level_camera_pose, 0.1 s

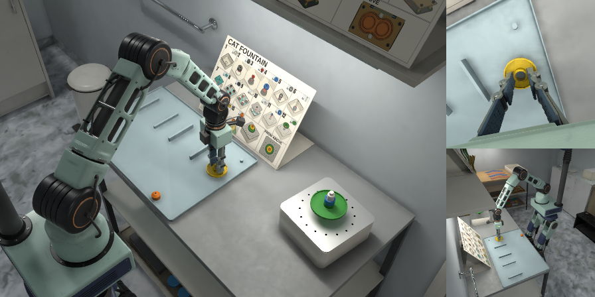R -29 1165 1054, 0 100 0, 56 0 -83, 28. Base. Camera 1205, -1 72 69, 100 1 0
R493791514500600500556500417028 B500500500

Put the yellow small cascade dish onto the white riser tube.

R496784511500600500556500417019
